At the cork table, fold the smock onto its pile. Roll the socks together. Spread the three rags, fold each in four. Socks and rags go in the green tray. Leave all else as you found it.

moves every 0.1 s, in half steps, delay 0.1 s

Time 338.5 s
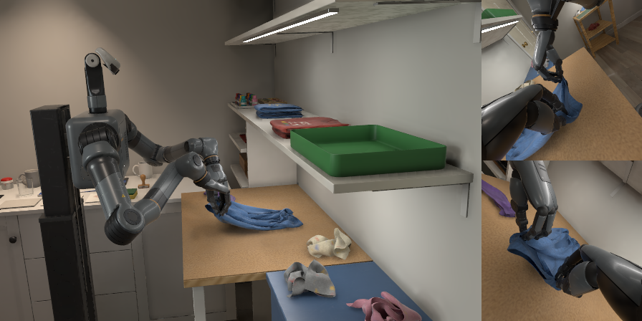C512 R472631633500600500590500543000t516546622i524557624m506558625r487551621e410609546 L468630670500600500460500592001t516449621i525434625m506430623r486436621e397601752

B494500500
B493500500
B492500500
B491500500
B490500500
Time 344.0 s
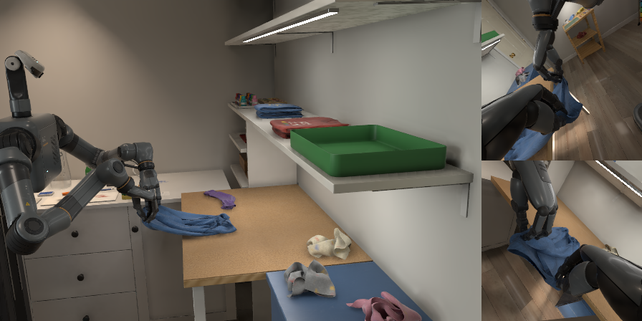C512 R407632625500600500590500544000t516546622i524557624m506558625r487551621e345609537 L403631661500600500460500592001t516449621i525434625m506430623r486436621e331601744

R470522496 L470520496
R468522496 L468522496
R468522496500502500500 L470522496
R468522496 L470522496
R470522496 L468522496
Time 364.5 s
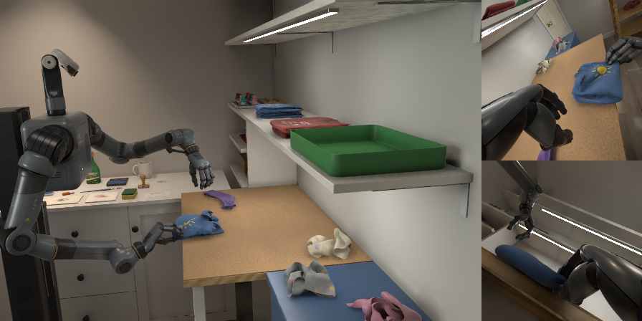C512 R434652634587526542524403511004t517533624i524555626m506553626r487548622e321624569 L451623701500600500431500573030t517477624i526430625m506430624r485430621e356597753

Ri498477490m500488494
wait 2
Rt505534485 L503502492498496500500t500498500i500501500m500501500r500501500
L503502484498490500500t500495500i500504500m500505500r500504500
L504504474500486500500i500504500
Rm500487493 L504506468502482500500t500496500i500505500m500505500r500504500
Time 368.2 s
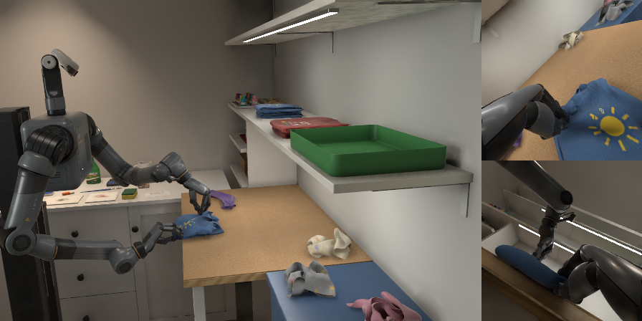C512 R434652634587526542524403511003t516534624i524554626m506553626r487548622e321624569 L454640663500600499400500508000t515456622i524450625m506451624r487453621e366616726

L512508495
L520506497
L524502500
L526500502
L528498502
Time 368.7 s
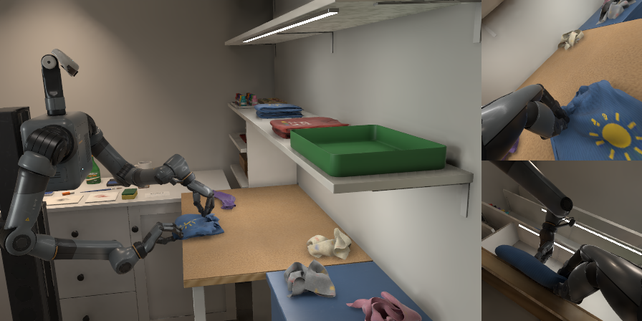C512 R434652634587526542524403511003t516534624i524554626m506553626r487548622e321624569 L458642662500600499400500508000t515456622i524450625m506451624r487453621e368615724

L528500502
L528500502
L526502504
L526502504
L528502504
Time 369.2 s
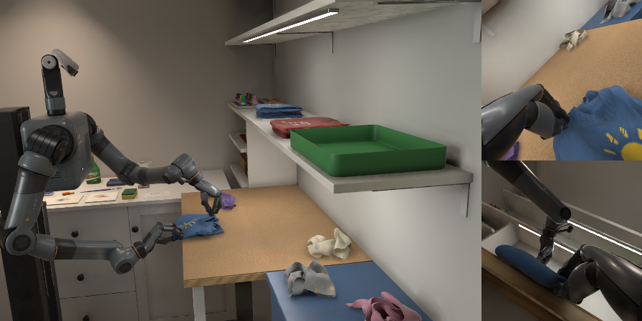C512 R434652634587526542524403511003t516534624i524554626m506553626r487548622e321624569 L466642662500600499400500508000t515456622i524450625m506451624r487453621e373613722

L528502504
L526500506
L526500506
L526498506
L526496504e518486499
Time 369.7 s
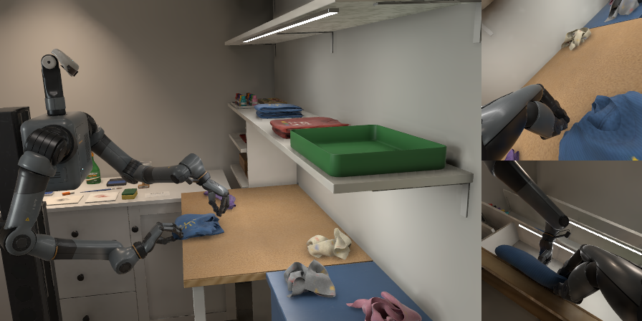C512 R434652634587526542524403511003t516534624i524554626m506553626r487548622e321624569 L473642664500600499400500508000t515456622i524450625m506451624r487453621e377611720

L524492504
L524488506t504485493i499510495m500504497r500496500
L520486503
L516488503t504483493i499511495
L510492503t503483493i499510495m500504498
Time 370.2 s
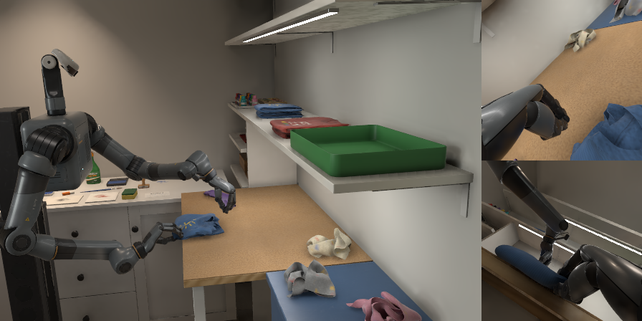C512 R434652634587526542524403511003t516534624i524554626m506553626r487548622e321624569 L479639665500600499400500508000t516457622i524449625m506450624r487449621e382608719

L506494502t502492496i500506497m500502499
L504496500t501500499i500501499m500499500
Lt500501500i500501500
Li500501500m500499501
Li500501500
L500500502t500500499r500499500
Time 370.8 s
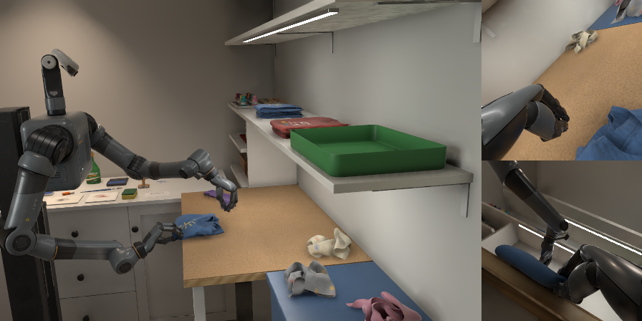C512 R434652634587526542524403511003t516534624i524554626m506553626r487548622e321624569 L480638665500600499400500508000t516458622i524448625m506449624r487449621e383607718

L497494508500502500500t500509501i501491502m500490502r499490502
L493486518502506500500t500527502i502475503m500474503r498474502
L488476527502508498500t500537501i503466501m500467500r497465500
L483470537500510496500t500531500i503469499r498474499
L473466546498514494500i502482497m500487498
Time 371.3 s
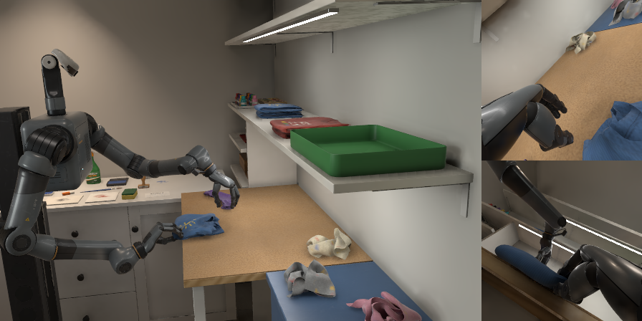C512 R434652634587526542524403511003t516534624i524554626m506553626r487548622e321624569 L478634669501600500401501513050t516487624i526420628m506421627r484420622e381607722

L462464552499516492500t501507499i501493498m500491499r499493499
L451470549497516490500m500494499
L439482542495518486500t501500500
L430496533493516481500
L422502525493514480500
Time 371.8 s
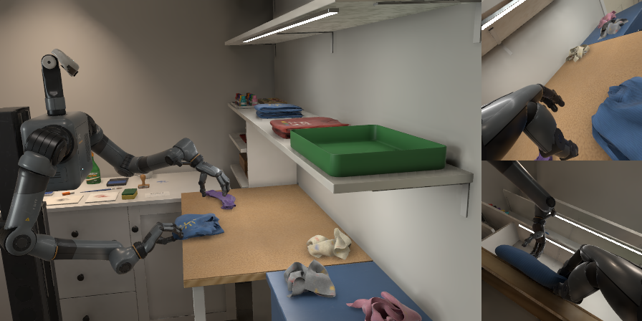C512 R434652634587526542524403511003t516534624i524554626m506553626r487548622e321624568 L465627682513599496405513528073t517498623i528409625m506409625r483409621e367608737

L421506517492512477500
L419508513490512475500i500501500
L419508511490510473500
L419510509490508473500
L425512505488508471500
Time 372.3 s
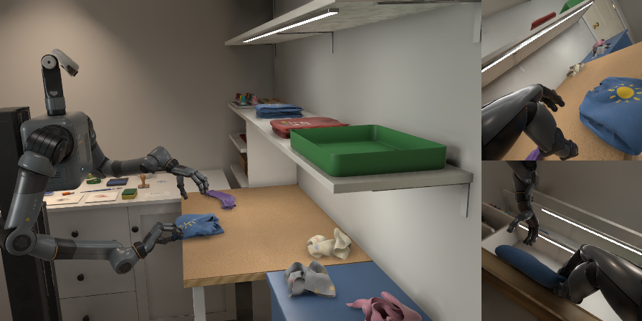C512 R434652634587526542524403511003t516534624i524554626m506553626r487548622e321624568 L444628685535593485415538535072t517498623i528409625m506409625r483409621e334611746

L434516502488506469500
L442520492488502469500
L449524483488498469500
L454530473490492469500
L458536463490490471500
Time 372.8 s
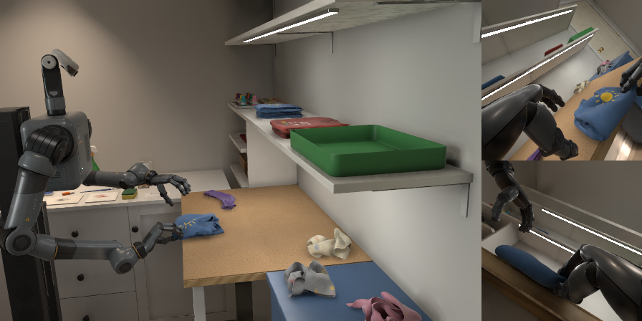C512 R434652634587526542524403511003t516534624i524554626m506553626r487548622e321624568 L428632683560576475431565531072t517498623i528410625m506409625r483409621e302611735

L463540457488490471500
L467542456488490469500
L473540454488490469500
L479540456488490471500
L485540461488492471500
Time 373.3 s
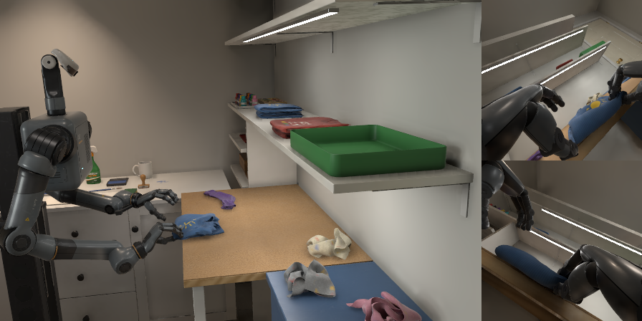C512 R434652634587526542524403511003t516534624i524554626m506553626r487548622e321624569 L420641673581553476450585517072t517498623i528410625m506409625r483409621e286614704

L492540467490492469500
L506538476490494469500e539528483
L519534483492496471500e554534508
L535526488495498484500e555532516
L543518491e549526515
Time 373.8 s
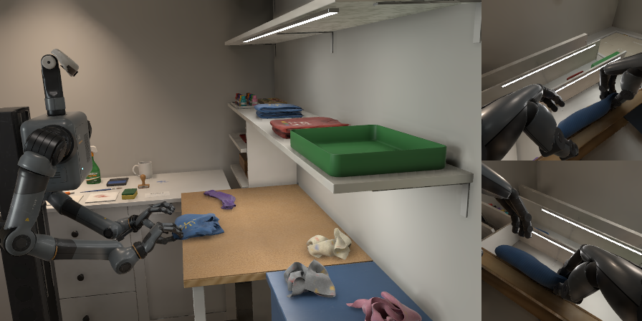C512 R434652634587526542524403511003t516534624i524554626m506553626r487548622e321624569 L421650666594526478474596506072t517498623i528410625m506409625r483409621e293620694

L539510493500500500500e537518513
L526506494e525510510
L514502497
hold
hold
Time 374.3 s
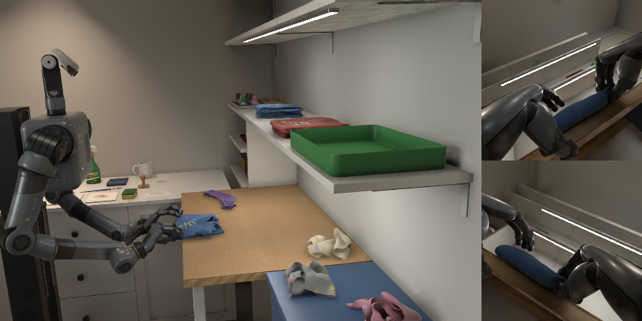C512 R434652634587526542524403511003t516534624i524554626m506553626r487548622e321624569 L429652664594526478475597506072t517498623i528410625m506409625r483409621e303624697

hold
L502500500t500494500i500503500m500505500r500505500
Le503502510
L504498500i500503500m500505500r500505500
Lt500495500i500503500m500505500r500505500e503500514
L504498500t500495500i500503500m500505500r500505500
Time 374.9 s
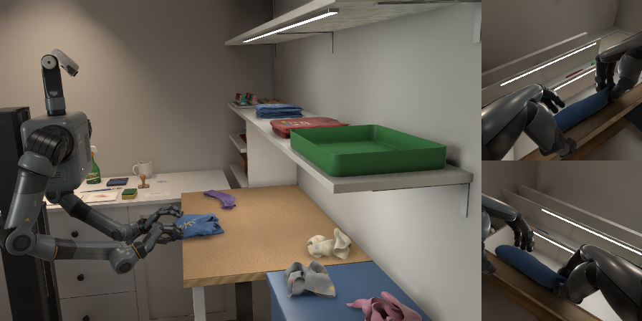C512 R434652634587526542524403511003t516534624i524554626m506553626r487548622e321624569 L429652664594526478475597506063t517493623i527412625m506413625r484414621e303625699

L504498500t500495500i500503500m500505500r500505500e505500514
L504498500t500496500i500503500m500505500r500505500e505502516
L504498500t500496500i500504500m500505500r500505500e503502512
Lt500496500i500504500m500505500r500505500
L502496500t500496500i500504500m500505500r500505500
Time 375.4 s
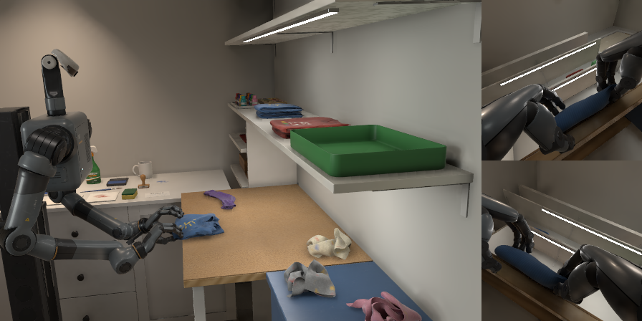C512 R434652634587526542524403511003t516534624i524554626m506553626r487548622e321624569 L430652664594526478475597506049t517486624i527418625m506422625r485422621e304625702

L504496500t500496500i500505500m500505500r500505500
Lt500496500i500505500m500505500r500505500
Lt500496500i499506500m500505500r500505500
Lt500496500i499506500m500505500r500505500
Lt500496500i499506500m500505500r500505500
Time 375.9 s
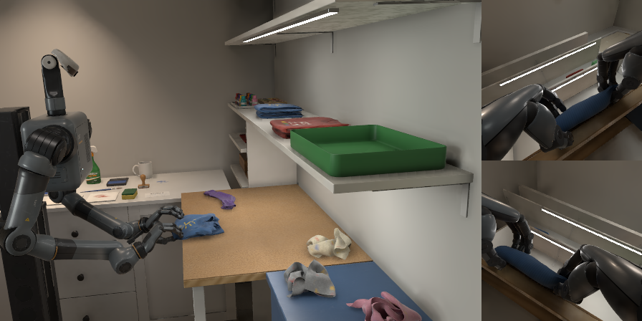C512 R434652634587526542524403511003t516534624i524554626m506553626r487548622e321624569 L431651664594526478475597506038t517481624i526424625m506428625r485429621e304625702

Lt500496500i499507500m500505500r500505500
Lt500496500i499507500m500505500r500505500
Lt500496500i499507500m500505500r500505500
Lt500496500i499507499m500506500r500505500
Lt500495500i499508499m500506500r500505500
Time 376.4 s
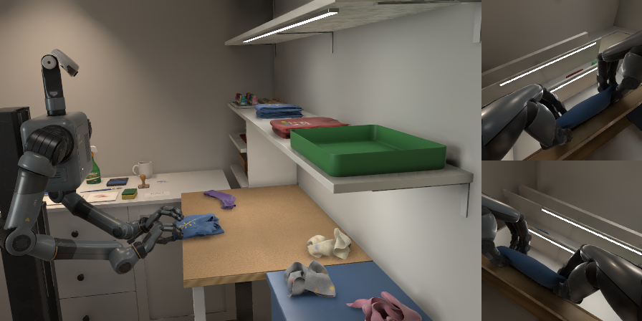C512 R434652634587526542524403511003t516534624i524554626m506553626r487548622e321624569 L431651664594526478475597506022t517475624i525435625m506437625r486437621e304625702

Lt500495500i499507500m500506500r500505500
Lt500495500m500506500r500505500
Lt500494500i499507500m500506500r500506500
Lt500493500i499509499m500507499r501506500
Lt500492500i499510499m500508499r501506500
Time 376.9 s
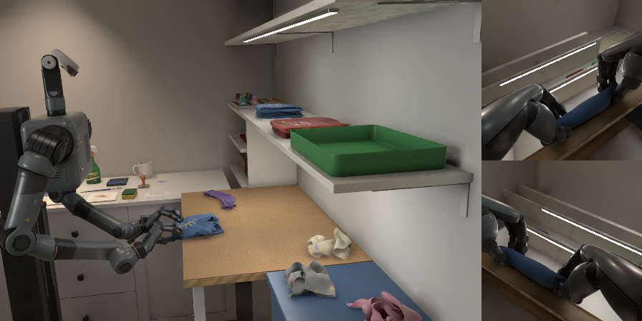C512 R434652634587526542524403511003t516534624i524554626m506553626r487548622e321624569 L431651664594526478475597506013t517471624i525441626m506443626r487444621e304625702

Lt500497499m500508498r501506499
Lt501488497i499510497m500506497r500505499
Lt502474492i499517494m500509495
Lt504463486i498522491m500512494
Lt505462484i498524490m500513493
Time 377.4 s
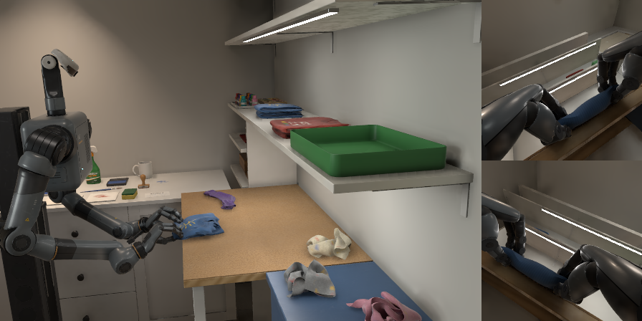C512 R434652634587526542524403511003t516534624i524554626m506553626r487548622e321624569 L431651664594526478475597506008t516470625i524445626m506446626r487450621e304625702

hold
hold
R502494500 L502496500r500503499
R504486500498500502500 L502488500502500502500t505464484
R504478500i498476490 L504480502502500504500
R504470500498500502500 L504470502502500504500m500514493
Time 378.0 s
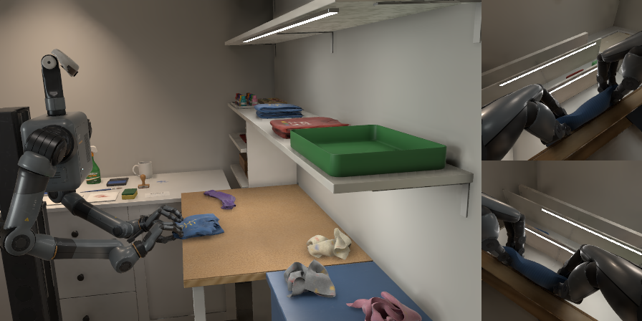C512 R434651634587527542524404512003t516534624i524554626m506553626r487548622e320624568 L431650664594526478475596507006t516468624i524445626m506446627r487450622e304625702

R504462498498500504500 L506460500502500504500
R508454501498500506500t505535484 L508454501502500504500
R510452501498502506500 L512452501500500506500i498524489
R514452501498502504500 L514454501500500506500
R518454501498500506500 L518456503502500506500
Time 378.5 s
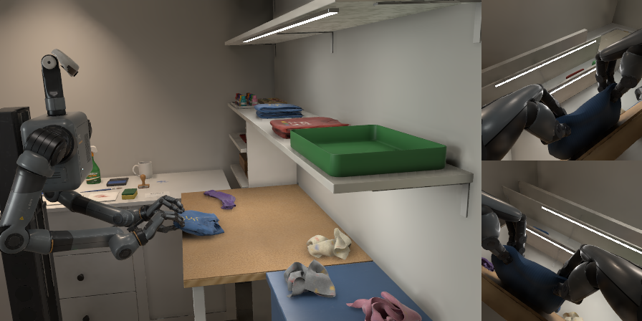C512 R436641634586532541528405514003t516534624i524553626m506553626r487548622e315622570 L433639664592531478470595508006t516468624i524445626m506446627r487450622e300623700

R520456501498498506500 L522456503503500508500
R524458504498500506500 L526458504501500508500
R528460504496500506500 L526460504502500506500
R528460504496500506500 L528460504502500506500
R528460504498500506500 L530462504502500506500
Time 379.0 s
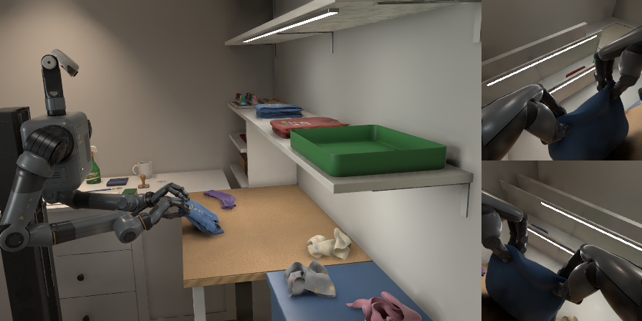C512 R442629635584538540534407517003t516534624i524553626m506553626r487548622e315623575 L439628665590538478464593509006t516468624i524445626m506446627r487450622e301624696

R528462504 L530462504
R528462504500500502500 L528460506500498502500
R528460504 L528462506
R528460504 L528460504
R528460504 L526460504
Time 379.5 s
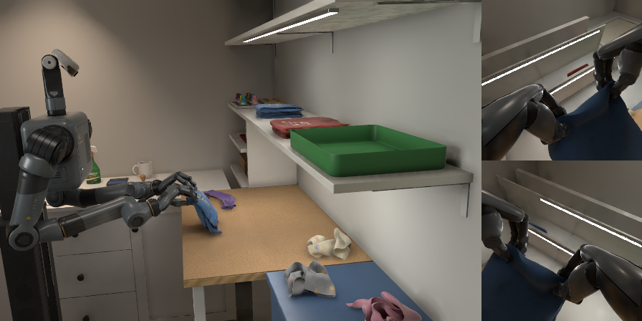C512 R450619636582541539537409517003t516534624i524553626m506553626r487548622e319625582 L447617666589541479460591509006t516468624i524445626m506446627r487450622e308626690

R526460504 L528462504
R526462504 L528462504
R528462504 L528462504
R528462504 L528460504
R528462504e535506516 L528462504e540506503
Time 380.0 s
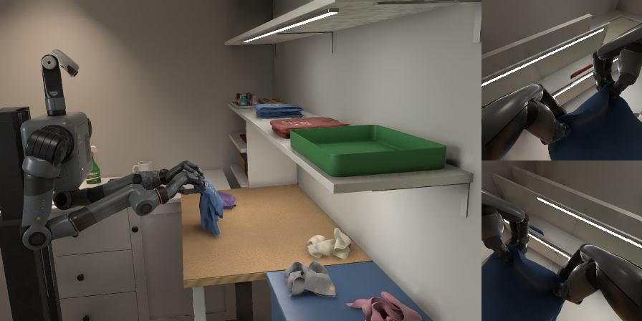C512 R458608637582541539537409517003t516534624i524553626m506553626r487548622e327628589 L455607667589541479460591509006t516468624i524445626m506446627r487450622e317628687

R528462504e537506511 L528462504
R526464506e540506509 L528464504
R524468504e536506504 L524468504e538504509
R520474501e532504500 L520474503e531504516
R514480501 L516480503
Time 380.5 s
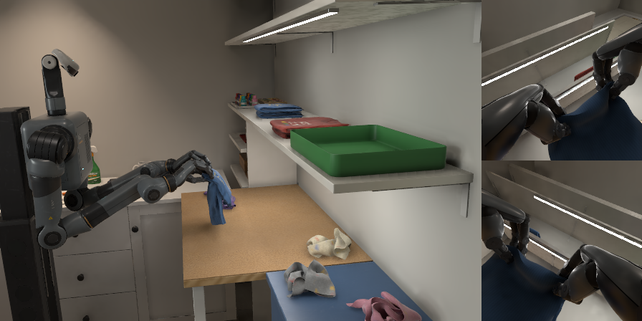C512 R465598638582541539537409517003t516534624i524553626m506553626r487548622e337629593 L462597668589541479460591509006t516468624i524445626m506446627r487450622e328630687

R510486503 L510486503
R504492500 L504490500
R500496500 L500496500
hold
hold
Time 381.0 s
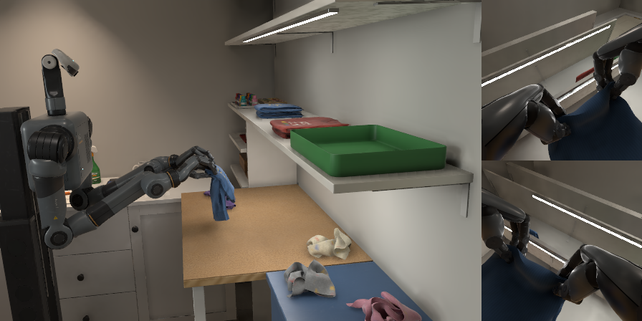C512 R468595639582541539537409517003t516534624i524553626m506553626r487548622e341630593 L465593669589541479460591509006t516468624i524445626m506446627r487450622e332630688

hold
hold
hold
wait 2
R500500500498500500500
hold
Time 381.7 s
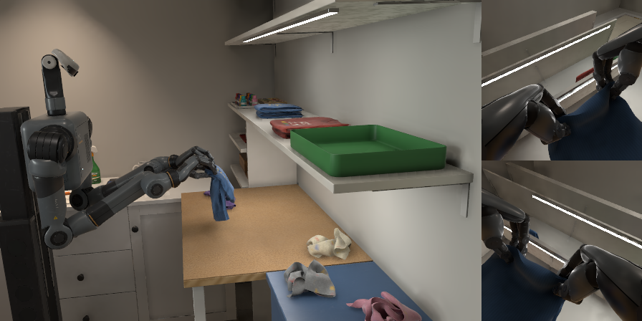C512 R468595639582541539537409517003t516534624i524553626m506553626r487548622e341630593 L465593669589541479460591509006t516468624i524445626m506446627r487450622e331630688

hold
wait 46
R498494500 L500496500
R498486500e502488494 L500488500e501488508
R500476500e500476494 L500476500e499476508
R500470500e500466496 L498468500e500466504
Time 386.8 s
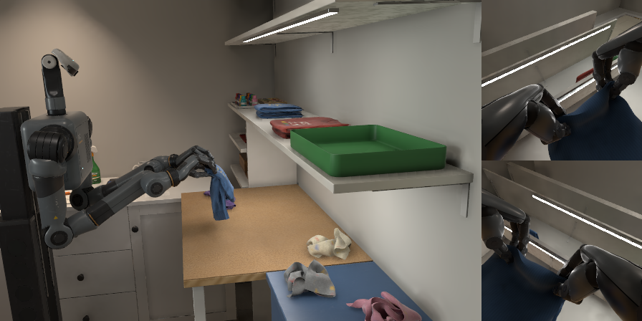C512 R468594639583541539537409518003t516534624i524553626m506553626r487548622e341629593 L465592669589541479460591509006t516468624i524445626m506446627r487450622e332629689

R500462498e500462500 L498462500e500462500
R498454500e502460500 L500454500e502460500
R498448500e504460502 L500448500e504460500
R500452500e504460502 L500450500e504460500
R500456500e502460500 L500456500e500460500
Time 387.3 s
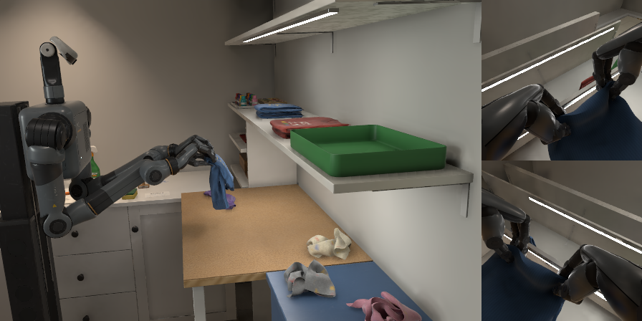C512 R468582639583541539537409518003t516534624i524553626m506553626r487548622e342619593 L465581669589541479460591509006t516468624i524445626m506446627r487450622e332619689

R500460500e500460498 L500460500e500460500
R500462500e498460498 L498462500e498460500
R500462500e498460498 L498462500e498460500
R498462498e498460498 L500462500e500460500
R498458500e498460500 L500458502e502460500
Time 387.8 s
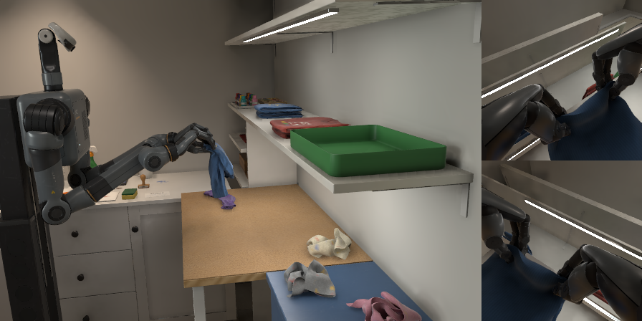C512 R468571639583541539537409518003t516534624i524553626m506553626r487548622e342607593 L464569668589541479460591509006t516468624i524445626m506446627r487450622e332608689

R500460500e500460500 L500460500e500460502
R500458500e500460500 L500458500e500460502
R500460500e500460498 L500460500e500460500
R500458500e500460498 L498458500e500460500
R498460500e498460498 L498460500e498460500
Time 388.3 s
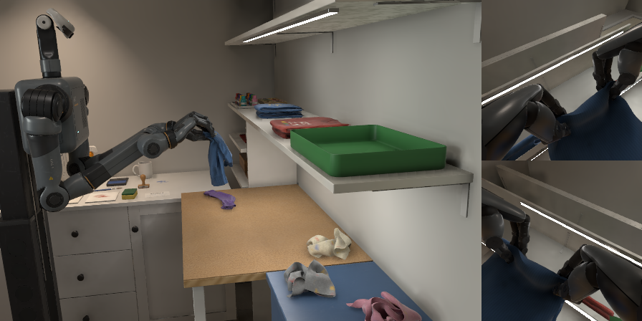C512 R468561639583541539537409518003t516534624i524553626m506553626r487548622e342596593 L465559669589541479460591509006t516468624i524445626m506446627r487450622e332597689

R498460498e498460500 L500460500e500460500
R500460500e500460500 L500460500e500460500
R500460500e500460500 L500460500e500460500
R500460500e500460498 L500460500e500460500
R500460500e500460498 L500460500e500460502
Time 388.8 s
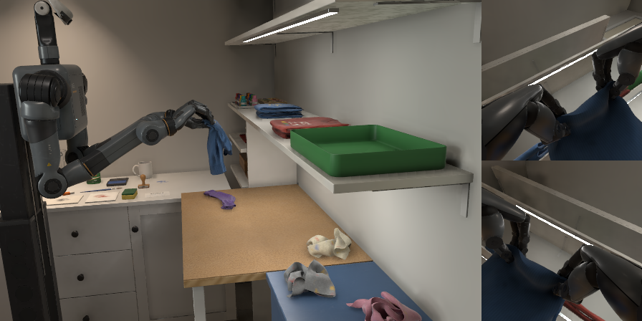C512 R468548639583541539537409518003t516534624i524553626m506553626r487548622e342585593 L465547669589541479460591509006t516468624i524445626m506446627r487450622e332586689

R498460500e500460500 L498460500e500460502
R498460500e498460500 L498460500e500460500
R500460500e500460498 L500460502e500460500
R500464500e500460498 L500464502e498460500
R500470500e496460498 L500470500e496460502
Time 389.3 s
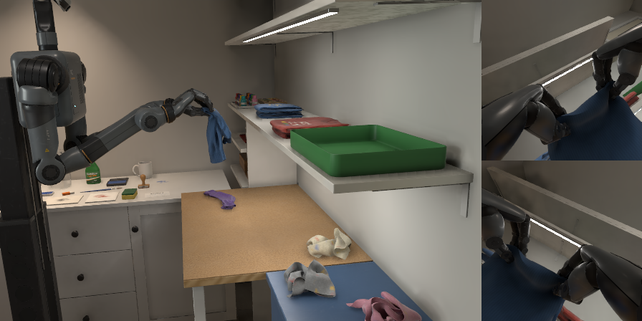C512 R468537639582541539537409518003t516534624i524553626m506553626r487548622e342574593 L465536669589541479460591509006t516468624i524445626m506446627r487450622e332574689

R500478500e496466498 L500478500e496466502
R498486500e498480498 L498486500e498480500
Re500496498 L498494500e500496500
Le502502500
hold
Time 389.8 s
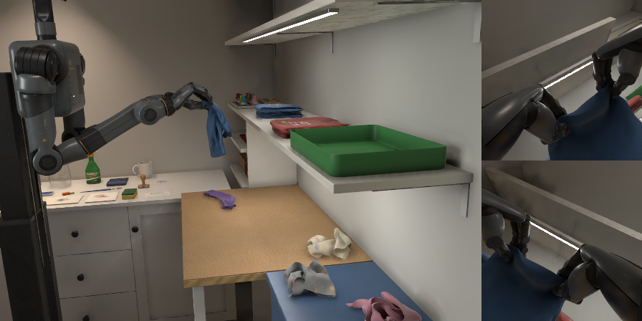C512 R468533639582541539537409518003t516534624i524553626m506553626r487548622e341567592 L464531669589541479460591509006t516468624i524445626m506446627r487450622e331568689

hold
hold
hold
R500498498
Re507502480
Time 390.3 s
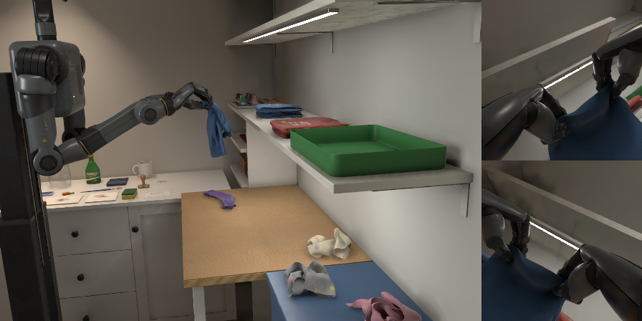C512 R468533639582541539537409518003t516534624i524553626m506553626r487548622e341567592 L465531669589541479460591509006t516468624i524445626m506446627r487450622e332568689

Re512502469
Re512502469
Re512502471
Re512500473
Re512500473
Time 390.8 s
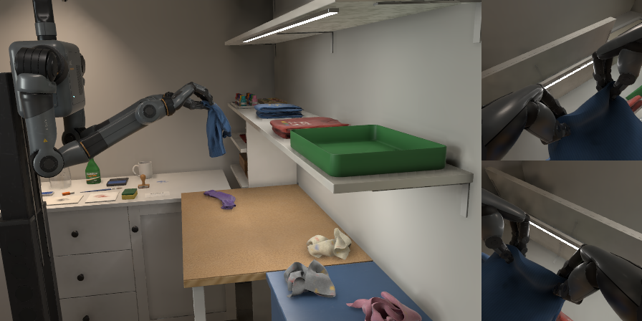C512 R468532638582541539537409518003t516534624i524553626m506553626r487548622e344568586 L465531669589541479460591509006t516468624i524445626m506446627r487450622e331568689

Re512500475
Re512498475
Re512498473
Re512498473
Re514496471
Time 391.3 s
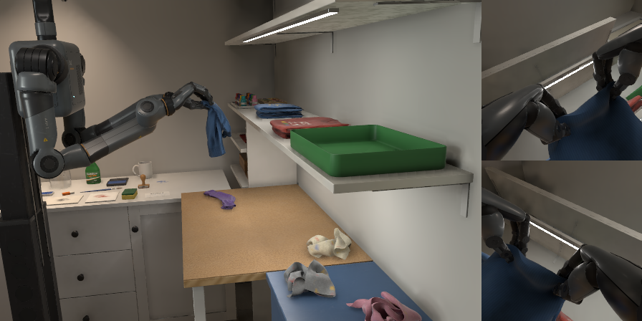C512 R468532639583541539537409518003t516534624i524553626m506553626r487548622e347568579 L465531669589541479460591509006t516468624i524445626m506446627r487450622e331568689

Re514496469
Re516494467
Re519492459
Re525488452
Re532482442
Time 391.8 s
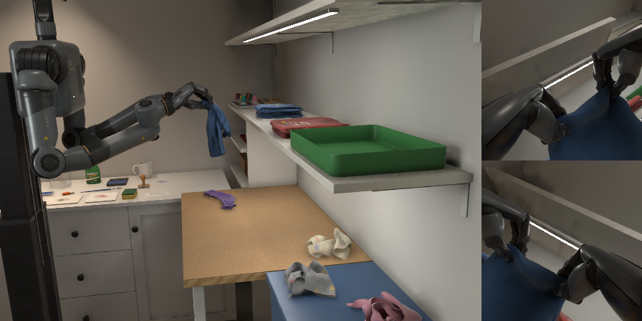C512 R468532639583541539537409518003t516534624i524553626m506553626r487548622e351566570 L465531669589541479460591509006t516468624i524445626m506446627r487450622e331568689

Re539472430
R500500498e547464425
R498502500e553456423
Re557446426
Re559438434
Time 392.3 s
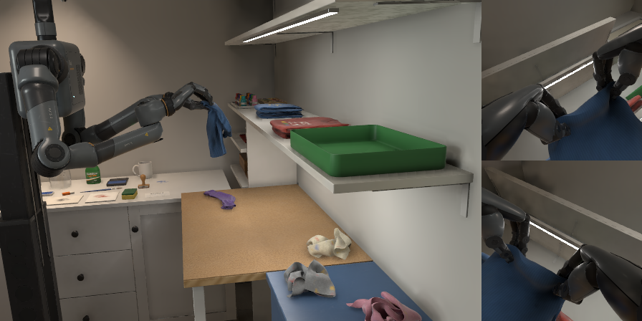C512 R468532639583541539537409518003t516534624i524553626m506553626r487548622e363558552 L465531669589541479460591509006t516468624i524445626m506446627r487450622e331568689

Re560432442
Re557432452
R500496504e540456475 L500496506
R499494512500500498500e520486497 L499492514500500498500
R499490522500500496500 L499488522500500496500
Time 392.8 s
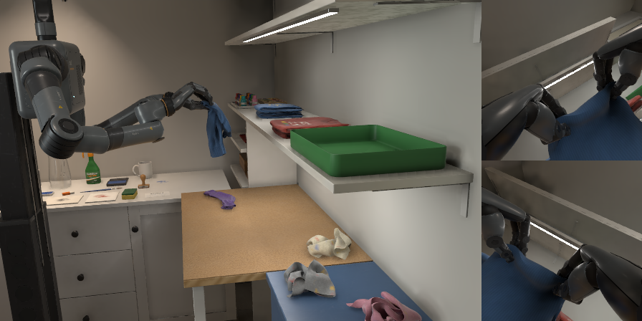C512 R468532639583540539536409517003t516534624i524553626m506553626r487548622e377542538 L465531669589541479460591509006t516468624i524445626m506446627r487450622e332568690

R498484530502500496500 L500486530498500494500
R497480538502500494500 L499482538499500492500
R499478544503500492500 L499478544499500492500
R499476544505498492500 L501476548499500492500
R499474546505498492500 L501476548499500490500
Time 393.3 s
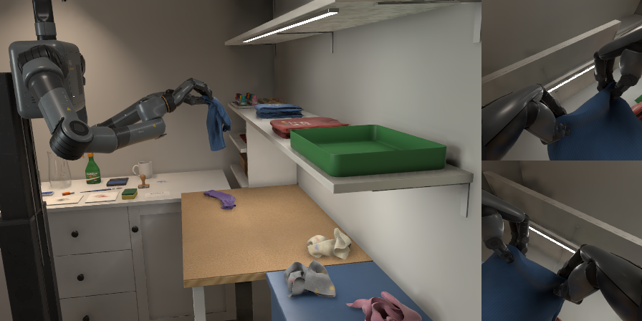C512 R468528647585535540532406515003t516534624i524553626m506553626r487548622e382545545 L465526677591535478466594509006t516468624i524445626m506446627r487450622e332568698

R499476546503500490500 L499474548497500490500i498525489
R497476546505500490500e527508540 L499476548497500492500
R497476546505500492500e527504538 L499476548499500492500
R499476546503500492500 L501476546499500490500
R501476544505500492500 L501476546499500490500
